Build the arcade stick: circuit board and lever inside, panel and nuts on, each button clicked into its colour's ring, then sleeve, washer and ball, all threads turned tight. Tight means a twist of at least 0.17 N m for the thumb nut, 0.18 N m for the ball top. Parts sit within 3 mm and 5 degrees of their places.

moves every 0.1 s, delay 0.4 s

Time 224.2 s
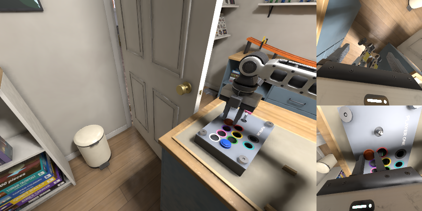C537 R566590344500600500569500427029e612541288 L395561247500600500543500590110e374536185

R533480524
R539493527
R542499529
R542501530
R542505530
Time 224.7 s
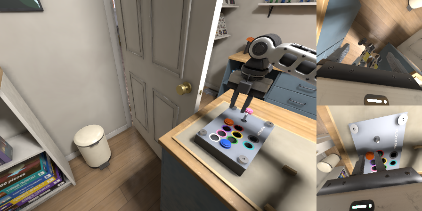C537 R573578349500600500569500427029e611539289 L395561247500600500543500590110e374536185

R540512528e489500514
R530524522e491501510
R520532515
R510530507
R504521502
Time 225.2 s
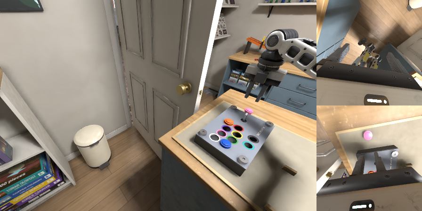C537 R596578364499600500569500427029e607540294 L395561247500600500543500590110e374536185

R500510501
hold
R500501500
hold
hold
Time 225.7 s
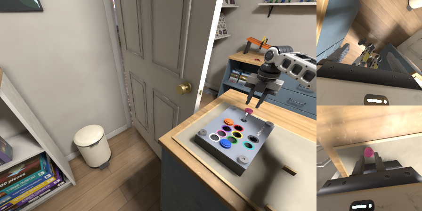C537 R603591369500600500569500427029e604542298 L395561247500600500543500590110e374536185

hold
R499507500
R498513499
R498514499
R500511500
R500506500
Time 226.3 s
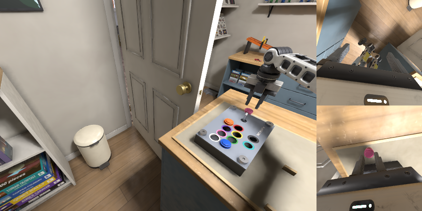C537 R603592370500600500569500427029e604542297 L395561247500600500543500590110e374536185

R500502500
R500501500500500500489
hold
hold
hold
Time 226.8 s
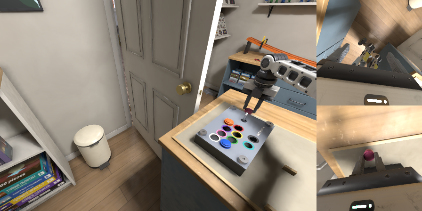C537 R603597369500600500569500427029e605544297 L395561247500600500543500590110e374536185

R500502500500500500494
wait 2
R500490500
R498477500
R493462498
R485454496
R472458493500499500500
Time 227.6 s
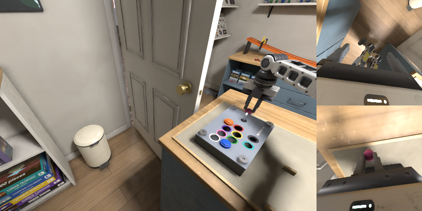C537 R603597369500600501569500427023e605544297 L395561247500600500543500590110e374536185

R460468491
R452481489
R448492488
R446498487499499501500e493500508
R446500487
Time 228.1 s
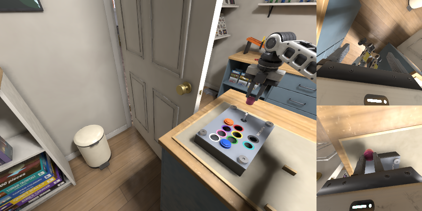C537 R596578368500600501569500428023e605540298 L395561247500600500543500590110e374536185

R446500488
R446501488
R446500487500499500500
R446500487e480496516
R447500488e479490516
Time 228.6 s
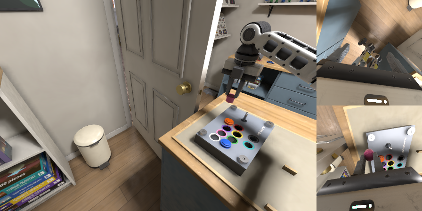C537 R568572361500600500570500428023e601540301 L395560247500600500543500590110e374536185

R447500488500499501500e475491517
R446500487e472495517
R446500487e470490517
R448500488e468492515
R454500489500499500500e468497513
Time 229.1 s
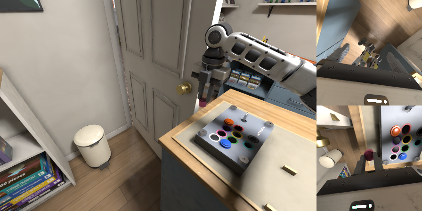C537 R539573355501600500571500429023e591539310 L395561247500600500543500590110e374536185

R468506492e478501508
R484510497
R495508499
hold
hold
